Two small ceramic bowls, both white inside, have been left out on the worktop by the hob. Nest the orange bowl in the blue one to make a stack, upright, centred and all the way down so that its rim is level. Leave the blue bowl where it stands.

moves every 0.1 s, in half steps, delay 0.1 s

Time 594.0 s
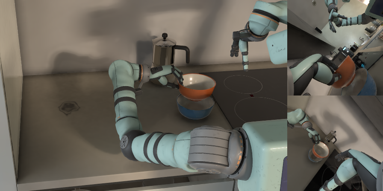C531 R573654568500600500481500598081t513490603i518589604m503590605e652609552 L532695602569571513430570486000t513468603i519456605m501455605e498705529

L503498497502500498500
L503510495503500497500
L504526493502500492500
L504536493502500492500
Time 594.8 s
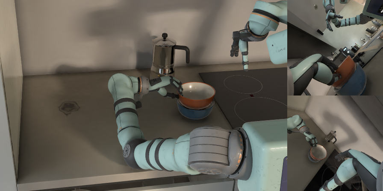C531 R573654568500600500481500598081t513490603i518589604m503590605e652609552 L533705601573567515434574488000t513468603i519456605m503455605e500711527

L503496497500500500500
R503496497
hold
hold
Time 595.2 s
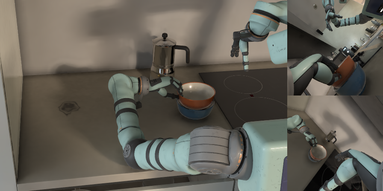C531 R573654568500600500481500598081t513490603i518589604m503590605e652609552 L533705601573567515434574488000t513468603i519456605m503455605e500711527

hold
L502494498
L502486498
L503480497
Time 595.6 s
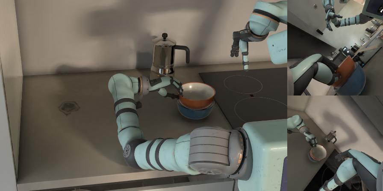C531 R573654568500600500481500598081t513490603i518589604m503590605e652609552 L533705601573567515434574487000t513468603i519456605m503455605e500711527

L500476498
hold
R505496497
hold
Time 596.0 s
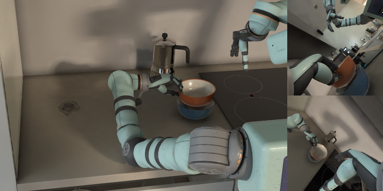C531 R573654568500600500481500598081t513490603i518589604m503590605e652609552 L533702601573567515434574487000t513468603i519456605m503455605e500710527

hold
hold
R503492497 L502498498
R503484495e500482490 Le508486502
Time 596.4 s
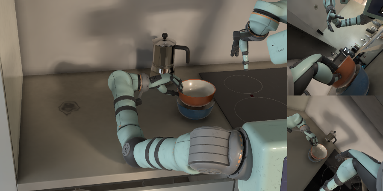C531 R573654568500600500481500598081t513490603i518589604m503590605e652609552 L533702601573567515434574487000t513468603i519456605m503455605e500710527

R503474495e500466484 Le511474498
R503466495502500500500e500462484 Le515466499
R503466497e499462487 Le516464500
R502464498e499462487 Le516460500
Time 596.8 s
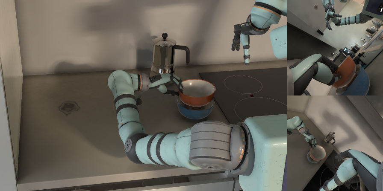C531 R573648567500600501481499598081t513490603i518589604m503590605e653602548 L533702601573567515434574488000t513468603i519456605m503455605e501706526

R502466500e500462490 Le516458502
R504468501e500466492 Le514460501
R502472500e500470492 L502496498e512464503
R502480498e499478494 Le509474504
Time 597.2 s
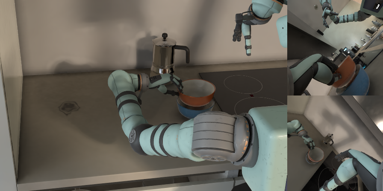C531 R573641568500600500481500598081t513490603i518589604m503590605e653593545 L533702601573567515435575488000t513468603i519456605m503455605e504698526

R502488498e498488498 L501494496
Re500498500 Lt501478490i498517491m501512493
L502494498
hold
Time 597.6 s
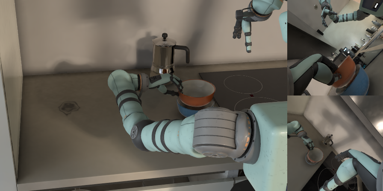C531 R573639568500600500481500598081t513490603i518589604m503590605e652590544 L533702601573567515434574487000t513468603i517456605m506455605e506694526

Li500515492m497508495
hold
L503498495
L505506497502500500500t502478490i501515493m501512493
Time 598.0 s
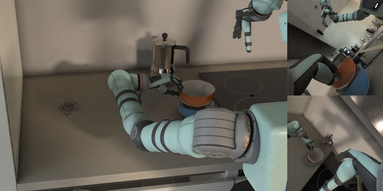C531 R573639568500600500481500598081t513490603i518589604m503590605e652590544 L533702601573567515434574487000t512468603i515456604m503455605e505694526

L505514497
R504498499498500500500 L503518497502500500500m503512492
L503518497
R502496498 L502514498
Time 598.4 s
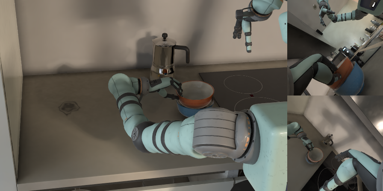C531 R573639568501600500481500598081t513490603i518589604m503590605e652590544 L533706601572567515434574488000t513468603i516456605m501457604e506695526

L502506498
L502500498
hold
hold
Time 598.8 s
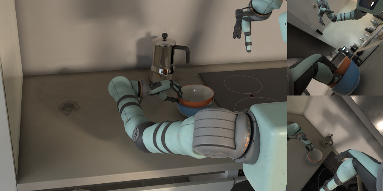C531 R573639568501600500481501598081t513490603i518589604m503590605e652590544 L533708601572567515434574488000t513468603i516456605m501457604e507696526

Lt500478490m503512493
L502498498500500502500t500487495i501509496m502507495
Lt500499500i500501500m500501500
L503498497t500501500i500499500m499500500
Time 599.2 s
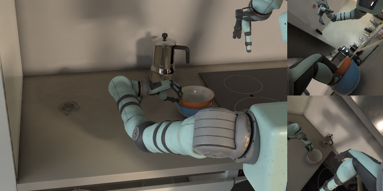C531 R573639568501600500481501598081t513490603i518589604m503590605e652590544 L533708601572568515433573488000t513468603i516456605m502456604e507695526

Lt500502500i499499500m500499500
Lt500502500i499499500m500499499
L502494498t500504500i500498499m500499498
L500490498t500511501i500491499m499491499
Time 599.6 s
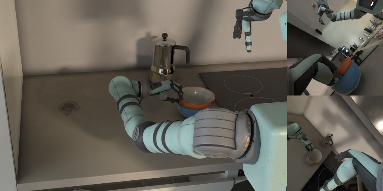C531 R573639568501600500481501598081t513490603i518589604m503590605e652590544 L533708601572568515433573488003t513469603i515453605m501453605e507695526

L495484497t500518501i501483499m501485499
L489472493t500521500i502481500m501479500
L485458493t500512500i502487501m502486501
L483442492499500504500t500504500m502494501
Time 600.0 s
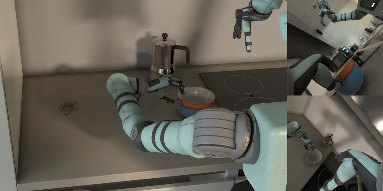C531 R573639568501600499481501598081t513490603i518589604m503590605e652590544 L531704601572568515433573488039t513488604i516436605m501435604e506695526

L479424491498500510500
L479414491497500514500
L483412494496500518500
L489422495497500516500
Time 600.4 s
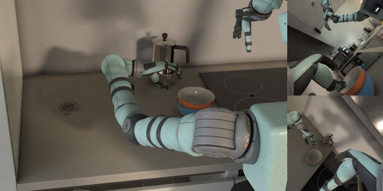C531 R573639568501600500481501598081t513490603i518589604m503590605e652590544 L526689600566574514427567487044t513489604i517432605m503433605e500689525

L493440494497500512500
L497460495498500508500
hold
L502494498
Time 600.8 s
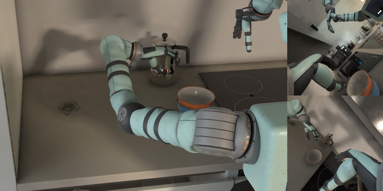C531 R573639568501600500481501598081t513490603i518589604m503590605e652590544 L524678599559579512422561485044t513489604i517432605m503433605e496681527

hold
hold
hold
hold
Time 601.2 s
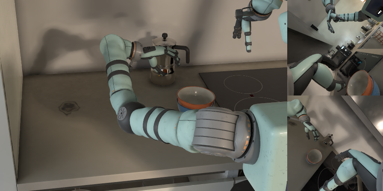C531 R573639568501600500481501598081t513490603i518589604m503590605e652590544 L524678599560579512422561485044t513489604i517432605m503433605e496680527

hold
hold
hold
hold
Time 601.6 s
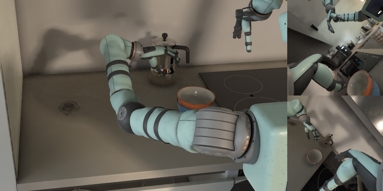C531 R573639568501600500481501598081t513490603i518589604m503590605e652590544 L524678599560579512422561485044t513489604i517432605m503433605e496680527

done
